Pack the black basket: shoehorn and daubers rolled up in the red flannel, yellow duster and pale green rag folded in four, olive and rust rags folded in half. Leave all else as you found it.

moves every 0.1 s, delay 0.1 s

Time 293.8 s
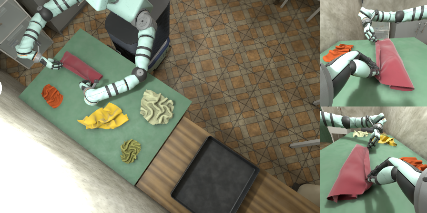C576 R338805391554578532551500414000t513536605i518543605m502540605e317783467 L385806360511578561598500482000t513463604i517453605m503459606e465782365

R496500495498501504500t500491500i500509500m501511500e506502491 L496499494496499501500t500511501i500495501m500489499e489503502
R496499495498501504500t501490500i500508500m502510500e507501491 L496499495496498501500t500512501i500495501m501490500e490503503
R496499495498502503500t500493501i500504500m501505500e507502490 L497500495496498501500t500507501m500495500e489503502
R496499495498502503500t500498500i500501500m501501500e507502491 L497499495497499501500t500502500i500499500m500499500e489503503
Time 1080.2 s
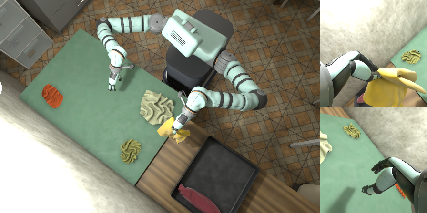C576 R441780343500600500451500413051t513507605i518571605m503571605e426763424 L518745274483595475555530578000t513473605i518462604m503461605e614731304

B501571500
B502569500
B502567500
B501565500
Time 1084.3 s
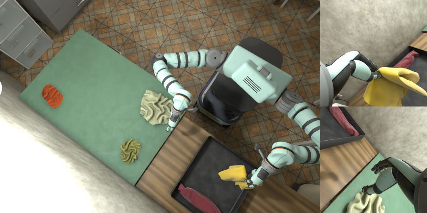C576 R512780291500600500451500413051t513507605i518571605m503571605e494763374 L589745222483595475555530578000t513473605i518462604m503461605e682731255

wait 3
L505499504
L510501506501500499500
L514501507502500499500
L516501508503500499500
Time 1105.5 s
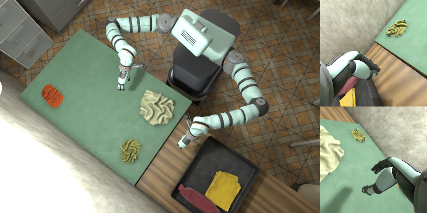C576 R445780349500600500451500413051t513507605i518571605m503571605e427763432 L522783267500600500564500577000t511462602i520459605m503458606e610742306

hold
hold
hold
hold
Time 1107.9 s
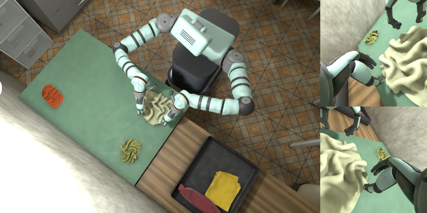C576 R469801317500600499486499401038t513514604i517565605m503565606e437781402 L505801303499600499564502576038t512486605i518435605m503435606e592739306

R502501500
R502499501499500500500 L501499501
R501498501
hold
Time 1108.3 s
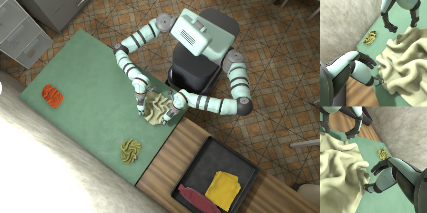C576 R470801317500600498486498401038t513514604i517565605m503565606e438782402 L504801303499600499564502576038t512486605i518435605m503435606e592739306

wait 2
R500498502
hold
R500498501
hold
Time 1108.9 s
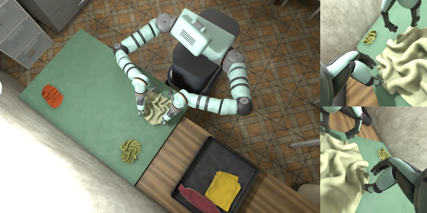C576 R469801317500600498486498401038t513514604i517565605m503565606e437782402 L504801303499600499564502576038t512486605i518435605m503435606e592740306

hold
R499500498500502500500t500503500i500498500m500496499 L499500497500499500500t500497500i500502500m501504500
R498501494500504500500t500505500i500493500m500494499 L496501494500498500500t500495500i500505500m501506500
R497503493500505500500i500490500 L495503493500498500500
R497504493500505500500t500504500i500496500m500495500 L496504493500498500500t500499500i500502500m500501500
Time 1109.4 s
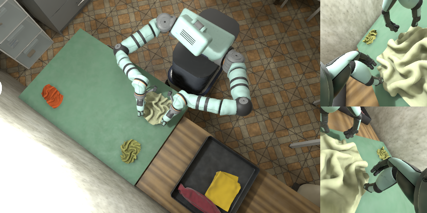C576 R468802315500600498482498402031t513517604i517561605m504561605e439782401 L503802301499600499563501578031t512483605i518438605m504440606e590740306

R498505495500504500500t500504500i500496500m500496500 L497505495t501492498i500505499m500503499
R499506498m500496500 L499506498t500498500i500501500m500501500
R500508500t500504500 L500508500t501494499i500503500m500503499
R501509501t500504499i500498500m500499500 L500509501t500502501i500499501m500499500
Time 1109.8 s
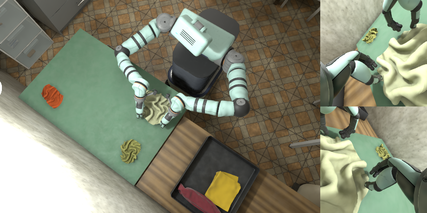C576 R467805313500600499478499403022t513521604i517555605m504556605e439784400 L502805299499600499562501579024t513478604i518442605m504442605e589743305

R501509501t501514496i500491498m500496499 L501509501
R501508501t500502500i500499500m500499500e503512500 L501508501
R501504501t501508498i500495498m500497499 L501504501
R500500501t501511496i500493497m500495498
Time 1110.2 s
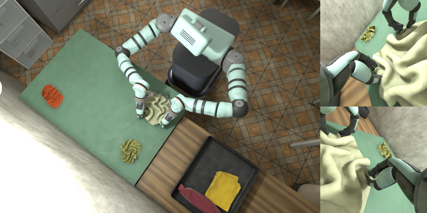C576 R468810313500600498478498403010t513529603i517551604m504553604e440787400 L502810299499600499562501578026t513479605i518441606m504441605e588744304

Rt501508497i500494498m500496499
Rt500502500i500499500m500499500
Rt499497502i500502501m500501501
Rt499495502i500502501
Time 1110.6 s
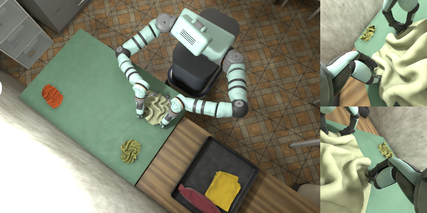C576 R467810313500600498478498403002t514534602i518548603m504550604e440787400 L502810299499600499562501578026t513479605i518441606m504441605e588744304

Rt499495502i500502501 Lt500501500
Rt499495502i500502501m500500501
R501499501
Ri500501501 L500499501
Rt500503499i500496499m500498499 Lt500495500i500506500m500505500
Rt502514494i499488496m500494497 L500499500
Rt504525488i499482492m500490496 L499499499t500494500i500507500m500505500
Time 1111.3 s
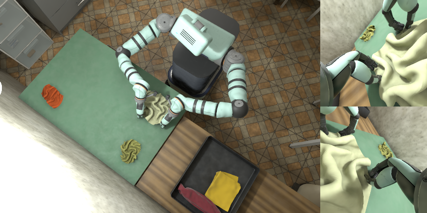C576 R468810313500600499478499403000t513535602i517546604m504548604e440787400 L502810299499600499562501578020t513477605i518445606m504445605e588744304

Rt504524487i499483492m500491496 L499499499t500494500i500507500m500505500
L500499499t500495500i500507500m500505500
Rt504517490i499484492m501494498 L500499499t500494499i500507499m500505500
Lt500494500i500508499m500505500
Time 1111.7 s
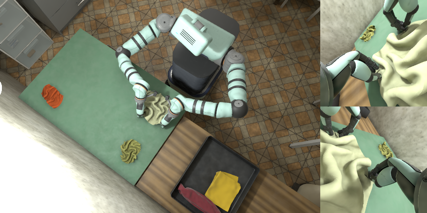C576 R467810313500600498478498403000t512543599i518543603m503544602e440787400 L501810298499600499562501578008t513472605i518452606m504450605e588745304

Rt501491505i500503502m500501503 L499499500t500495500i500507499m500505500
R500499501t501493505i499502502m500499502 L499499499t500495500i500506499m500505500
Ri499500502m500499502 L499500499t500493500i500506499m500505500
Rt501498503i499496501m500496501 Lt500496499m500506499
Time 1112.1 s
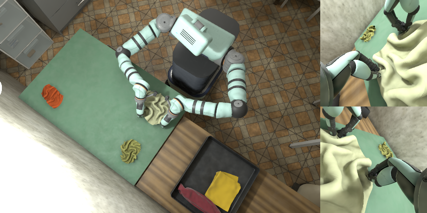C576 R467810313500600498478498403000t512539603i518546606m504543605e440787400 L501810298499600499562501578001t512470606i518457606m504455606e587745304

Rt501500502i500494499m500496500 L500500500m500506499
Rt500502501i500493498m500495500 Lt501489497i499505498m500503499
Rt501506499i499493498m500497499 Lt502474491i498512494m500505496
Rt503519492i498485494m501493496 Lt504463483i497519490m501509494
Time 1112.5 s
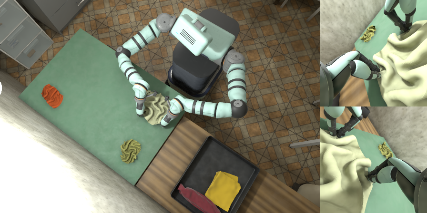C576 R467810313500600498478498403000t512538605i518543606m503540606e440787400 L501810298499600499562501578000t512470606i518460605m504458606e587745304

Rt505532483i496476487m502487493 Lt506459478i497523487m501511493
Rt506535480i496474485m501486492 Li498517489
hold
hold
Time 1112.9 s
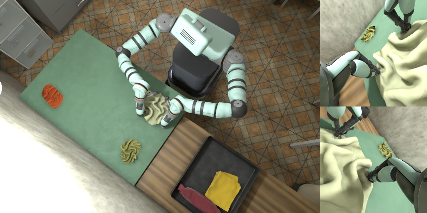C576 R467810313500600498478498403000t512542604i518538604m503539605e440787400 L501810298499600499562501578000t509460603i517466602m503457605e587745304

R501497501 L501498500t508470482
R501496501 L501496500
R501495501 L501495501
R501495501 L501495501
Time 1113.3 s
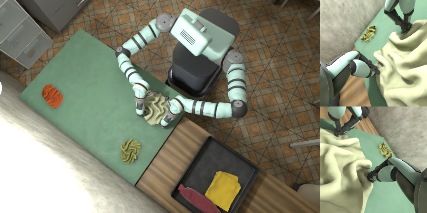C576 R467809313500600499478499403000t512542604i518538604m504538605e440787400 L501809297499600499562501579000t510458603i517467602m502457606e588745304

L500496501
R500496501 L500496501
R500491502500501500500 L501492500
R500486502 L501486499
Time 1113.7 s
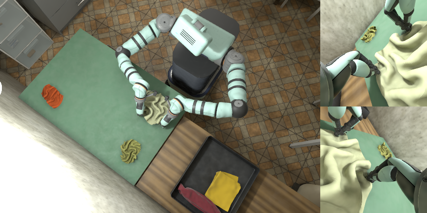C576 R467807313500600499477499403000t512542604i518538604m504538605e440785400 L501807297499600499562501579000t510458603i517467602m502457606e588744304

R500484503500501501500 L501483499
R500483503500502500500 L501484499
R499483503 L501484499
R499485503500501500500t501496501i499503501m500503500 L501485498
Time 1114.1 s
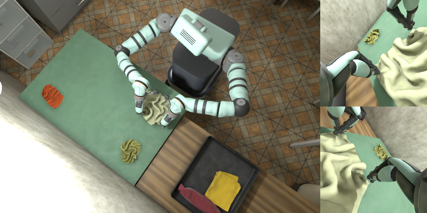C576 R467801314500600499475499403000t512542604i518538604m504538605e439781400 L501801296499600499562501578000t510458603i517467602m502457606e589741305

R500490502t500495500i500504501 L501490499
Rt500495500
Rt500497499i501500500m499501500
Rt500498500
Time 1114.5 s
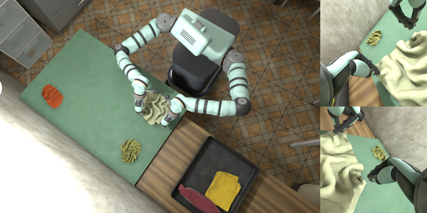C576 R467799314499600499475499403000t511540603i519542605m503541605e439780399 L501799296499600499562501579000t510458603i517467602m502457606e590740306

Rt500500499i500498500m499500500
hold
Ri500499500
Rt500499500m500501500 L500499501
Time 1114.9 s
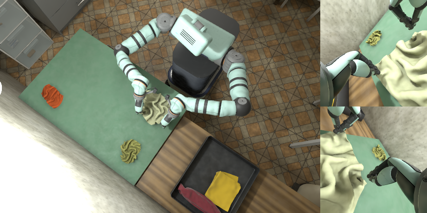C576 R467799314499600499475498403000t511540602i519541605m502541605e439780399 L501799296499600499562501579000t510458603i517467602m502457606e590740306

Ri501501500
hold
hold
hold
R501500504499504500500t499497500i500502501m500502501
